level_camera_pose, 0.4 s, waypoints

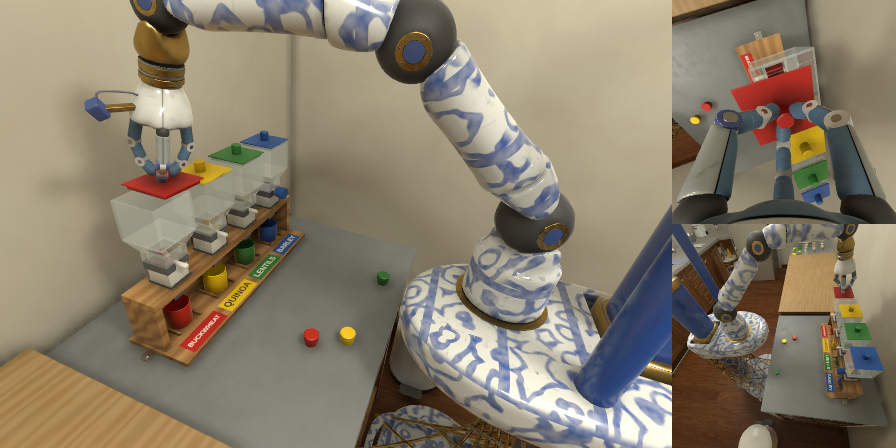R -278 239 544, -22 97 9, -39 -17 91, 15, tips 0 -14 145, 14 8 146, -15 8 146. Base. Camera 609, 4 51 86, 100 -7 0
R431560386478597509461483591015t500500500i500500500m500500500 B500500500

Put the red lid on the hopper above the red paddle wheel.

R424562386477597508461483591015t500523486i470485477m532481474
